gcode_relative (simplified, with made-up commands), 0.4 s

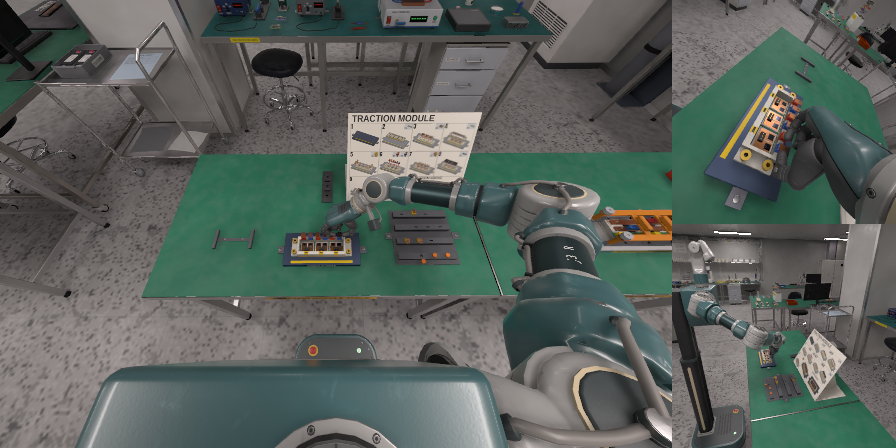R 442 -11 47, -15 -1 -99, 2 100 -1, 9, tips 17 30 106, 18 64 108, 7 43 71, -10 41 63, -22 39 57. Base. Head 0 60. Camera 120 -3 688, 50 0 -87, 0 -100 0

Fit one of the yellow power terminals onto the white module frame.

G91 G1 X1.1 Y-26.6 Z33.4 A-0.5 B0.1 C0.0 S8.7
M100 (index) 0.0 -1.3 -0.1
M100 (middle) 0.0 0.0 1.9
M100 (ring) 0.0 0.0 1.9
M100 (little) 0.8 0.0 2.0
